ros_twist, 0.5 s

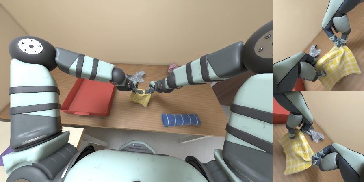R 473 -59 139, -7 12 -99, 98 18 -5, 0, tips 13 34 104, 22 43 106, 5 43 103, -8 36 47. L 473 45 131, -6 -13 -99, -99 14 5, 1, tips 13 -29 105, 20 -44 106, 5 -41 107, -8 -36 47. Base. Head 5 55. Camera 126 6 639, 57 5 -82, 9 -100 0

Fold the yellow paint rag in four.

right_twist: {linear: {x: 0.045, y: 0.000, z: -0.072}, angular: {x: -0.01, y: 0.26, z: -0.01}}
right_gripper: {position: 0.000}
right_thumb: {thumb_x: 0.000, thumb_y: 0.000, thumb_z: 0.000}
right_index: {index_x: 0.000, index_y: 0.000, index_z: 0.000}
right_middle: {middle_x: 0.000, middle_y: 0.000, middle_z: 0.000}
right_ring: {ring_x: 0.000, ring_y: 0.000, ring_z: 0.000}
left_twist: {linear: {x: 0.039, y: 0.001, z: -0.068}, angular: {x: 0.00, y: 0.26, z: 0.00}}
left_gripper: {position: 0.000}
left_thumb: {thumb_x: 0.000, thumb_y: 0.000, thumb_z: 0.000}
left_index: {index_x: 0.000, index_y: 0.000, index_z: 0.000}
left_middle: {middle_x: 0.000, middle_y: 0.000, middle_z: 0.000}
left_ring: {ring_x: 0.000, ring_y: 0.000, ring_z: 0.000}
cmd_vel: {linear: {x: 0.000, y: 0.000}, angular: {z: 0.000}}
head: {pan: 0.00, tilt: 0.00}
